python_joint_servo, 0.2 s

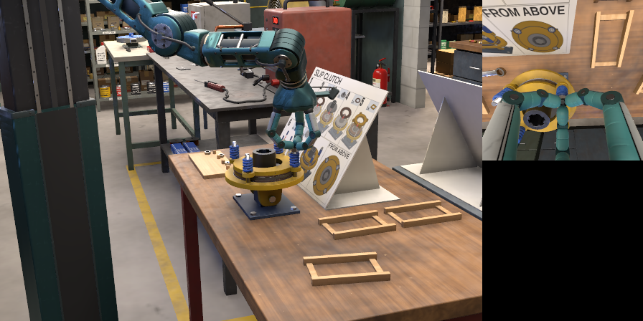R joints -26 46 45 40 -95 85, 522 295 148, 1 0 -100, 55 -84 0, 9, tips 0 -12 135, 12 7 137, -11 6 135. Torso joints 824. Base. Camera 1456 -641 529, -74 61 -29, 65 76 -4
arm.servo_j([-0.456, 0.807, 0.789, 0.694, -1.664, 1.490])
arm.gripper.move(0.009)
arm.move_thumb(0.000, -0.012, 0.135)
arm.move_index(0.012, 0.007, 0.137)
arm.move_middle(-0.011, 0.006, 0.135)
torso.move(0.824)
base.move(0.000, 0.000, 0.000)

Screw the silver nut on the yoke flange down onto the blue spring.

arm.servo_j([-0.458, 0.721, 0.920, 0.685, -1.514, 1.753])
arm.move_thumb(0.000, -0.013, 0.136)
arm.move_middle(-0.011, 0.007, 0.137)
